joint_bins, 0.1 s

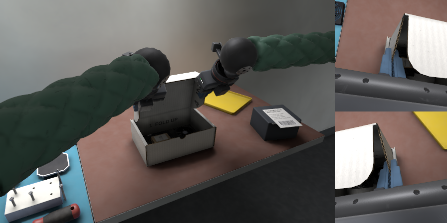R joints 103 20 -90 105 63 -87 83, 797 105 981, 64 2 -77, 4 -100 1, 2. L joints 122 61 -113 117 73 -63 56, 802 321 983, 64 -4 -77, -7 -100 -1, 2. Torso joints 462. Base. Camera 218 493 1317, 79 -36 -50, -42 -91 0

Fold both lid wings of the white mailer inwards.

128 125 125 132 116 122 145 1 125 128 128 135 108 124 153 0 128 128 128 128
